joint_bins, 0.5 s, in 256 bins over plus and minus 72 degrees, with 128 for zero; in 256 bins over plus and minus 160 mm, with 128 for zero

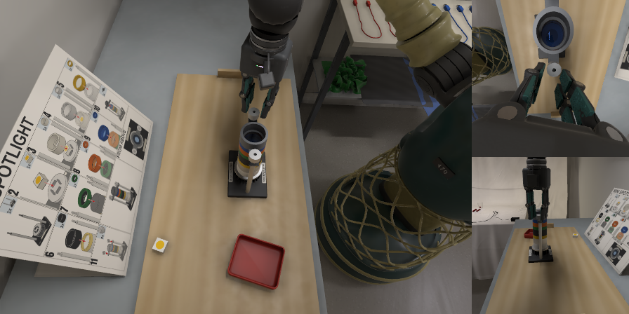R joints 142 48 56 105 -57 -90 1, 664 -260 211, 1 0 -100, 72 -69 0, 30. Torso joints 415. Camera 895 86 655, -25 -46 -85, -91 41 5

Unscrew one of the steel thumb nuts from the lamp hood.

135 123 118 130 133 134 190 62 128
